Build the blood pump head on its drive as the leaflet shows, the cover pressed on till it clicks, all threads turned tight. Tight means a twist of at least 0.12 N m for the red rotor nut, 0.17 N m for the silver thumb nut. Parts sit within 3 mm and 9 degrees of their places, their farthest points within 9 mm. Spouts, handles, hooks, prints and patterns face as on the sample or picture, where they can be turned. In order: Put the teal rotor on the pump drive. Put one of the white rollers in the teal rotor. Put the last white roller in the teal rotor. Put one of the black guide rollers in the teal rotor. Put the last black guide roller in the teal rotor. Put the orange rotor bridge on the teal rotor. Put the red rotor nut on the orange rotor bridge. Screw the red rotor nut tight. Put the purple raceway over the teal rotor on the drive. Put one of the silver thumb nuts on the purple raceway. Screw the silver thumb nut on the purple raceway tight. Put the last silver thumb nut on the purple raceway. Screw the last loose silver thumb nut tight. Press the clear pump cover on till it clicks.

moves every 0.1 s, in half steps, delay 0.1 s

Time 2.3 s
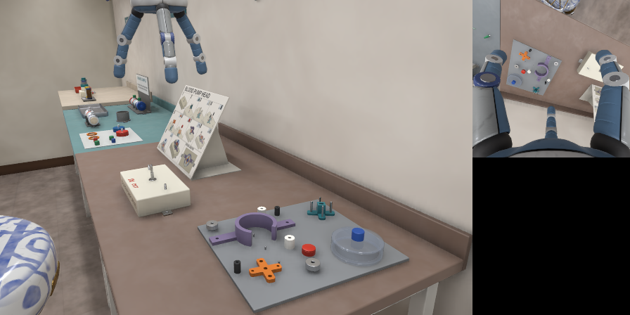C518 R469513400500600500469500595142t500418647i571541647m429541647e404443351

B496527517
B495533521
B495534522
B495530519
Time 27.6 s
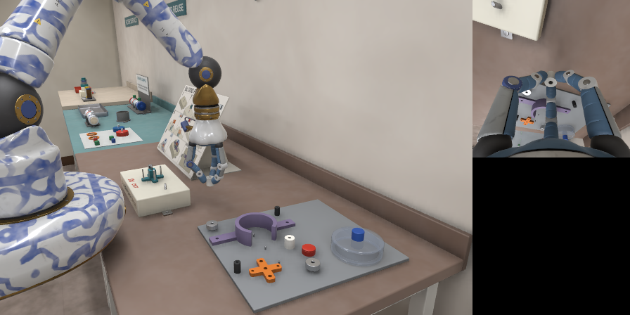C518 R478581457500600500597500524015t500484646i513508647m486508646e426460441

R402470542499520503500e425476486
R402472542499520503500t500505498i495495497m505497497
R403472544500520500500t500506498i494494497m506497497
R407476542500520500500
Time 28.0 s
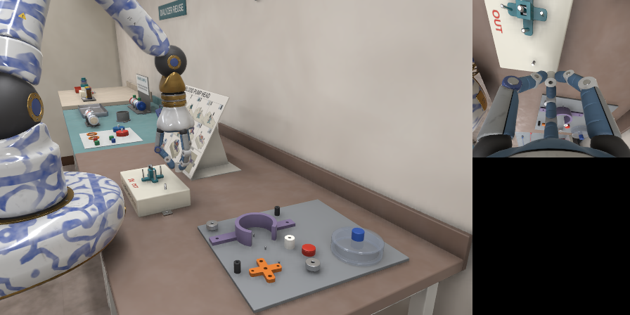C518 R458575466501600500600499510015t500484646i513508647m486508646e409455438

R411482540501520502500t500505498i496496498m503498499
R439504525499514503500i494496497m504497498
R470524511499508503500t500506498i494495497
R491522505t500505498
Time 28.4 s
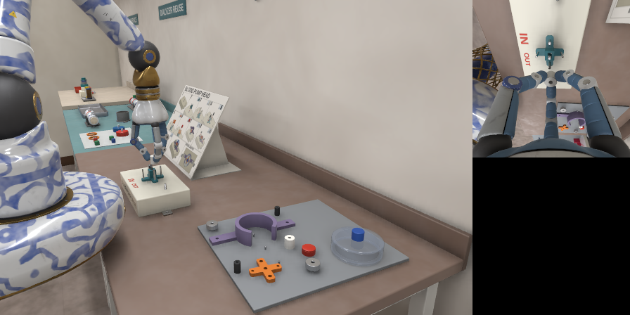C518 R442574472500600499600500498015t500484647i513508647m486508646e399453435

Ri495496497m503497498
R500500500
hold
R500500500502500499500
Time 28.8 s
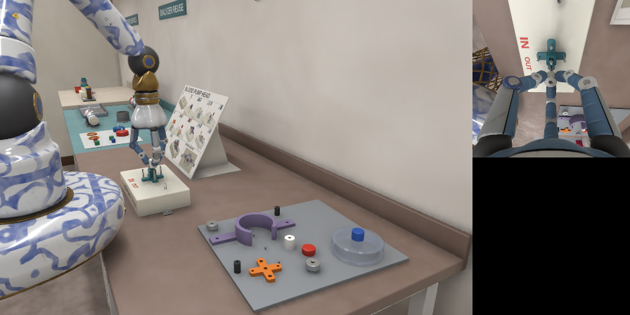C518 R442576473500600500600500497016t500484647i513508647m485508646e398454437

R500504500504500500500
R501506502505500502500
R501506502
R500506500
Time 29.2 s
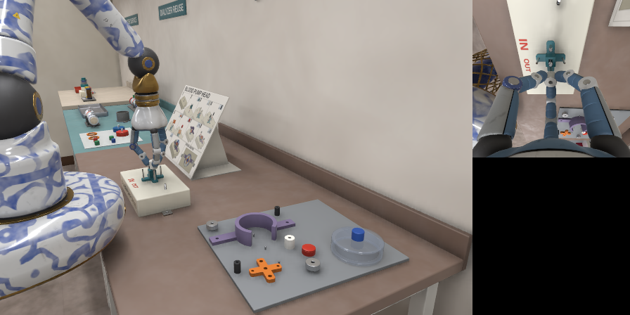C518 R442577473499600502600501497016t500484647i513508647m485508646e399454437

R501506497
R503506496
R502506499
R500504500
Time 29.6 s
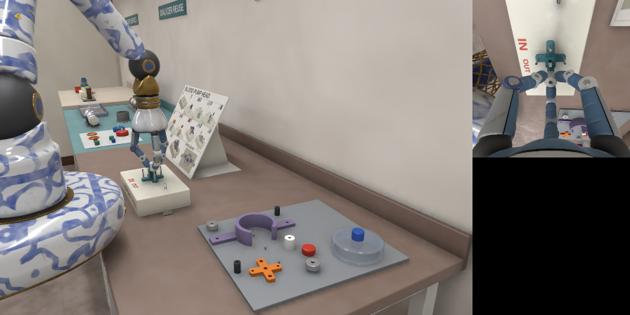C518 R442578473499600502600501497016t500484647i513508647m485508646e400454437

R500504500
R500504500
hold
Ri496495498m504498499
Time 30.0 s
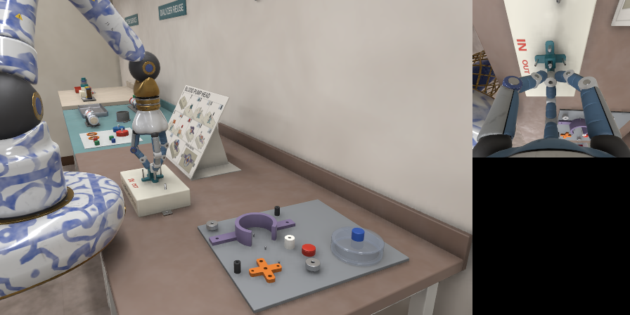C518 R442579473499600502600501497016t500484647i513508647m485508646e400455438

hold
hold
R500512500
R500524500
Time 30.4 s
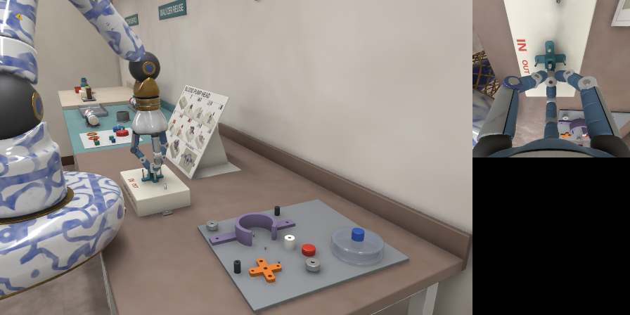C518 R442579473499600502600501497016t500484647i514507647m486509646e400455438

R500528500
R499522498
R500514500
Rt500504498i496497498m502498499
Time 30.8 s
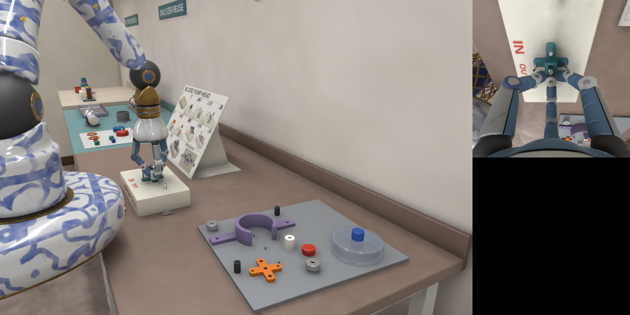C518 R442584473499600502600501497016t500484647i514507647m486509646e402457441

Rt500501499i499499499m501499499
Rt500499500i501500500m499500500
Rt500499500i501501500m499501500
Rt500498500i502501500m498501500
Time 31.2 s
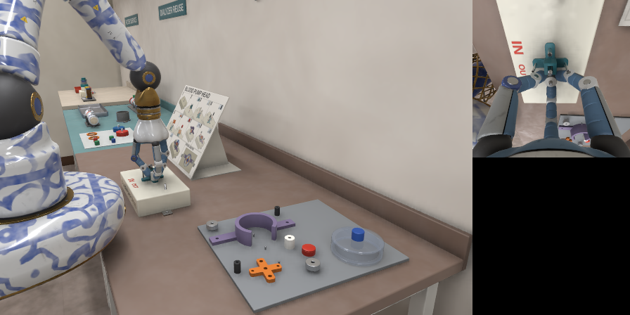C518 R442584473499600502600501497017t500483647i514508647m485509646e402458442

Rt500497500i503501500m497502500
Rt500497500i503501500
R500500500t500497500m499500500
hold
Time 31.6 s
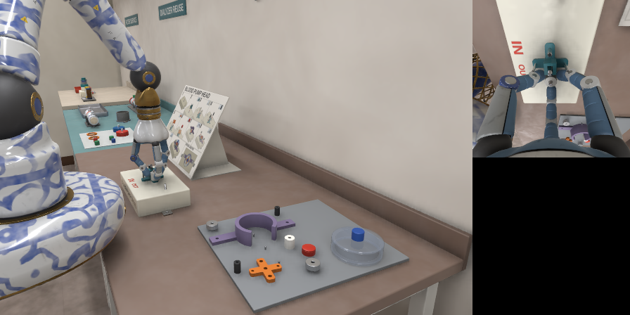C518 R442585473499600502600501497023t500480647i516509647m483511646e402458442

hold
hold
hold
hold
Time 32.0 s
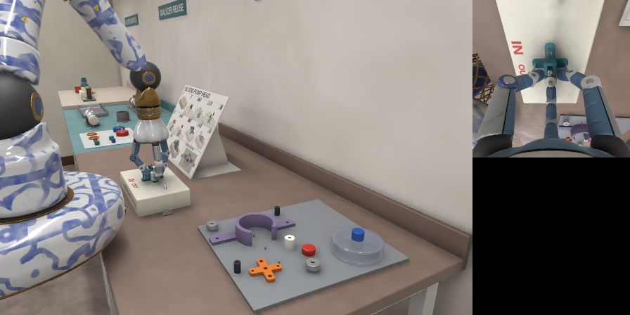C518 R442585473499600502600501497024t500479646i517510647m483510646e402458442

R506482495500496500500t500495500i505503500m496502500
R518468486500490500500t500494500
R535472472502478499500t500496500e515484476
R549486460499468498500t500499500
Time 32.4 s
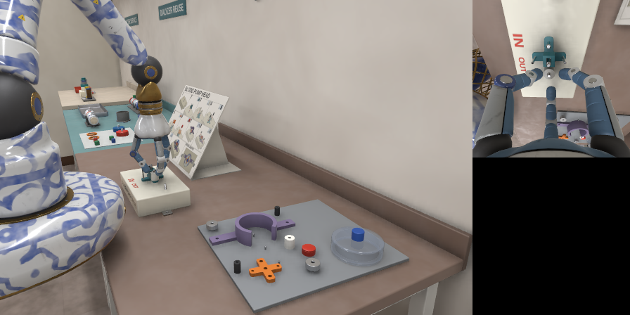C518 R444580471499600503600501502032t500475647i521512647m480511646e403456439

R556496457499464498500t500501500i500500499
R560500455499462498500
R559502453500462500500t500501500
R559502453499462498500
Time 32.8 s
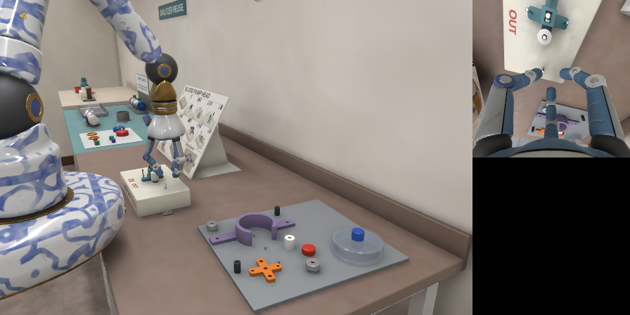C518 R456580462499600503596500529033t500475647i521512646m479512646e410454436

R558504456499462498500
R558504456499462498500
R559502453499462498500
R559502453499462498500
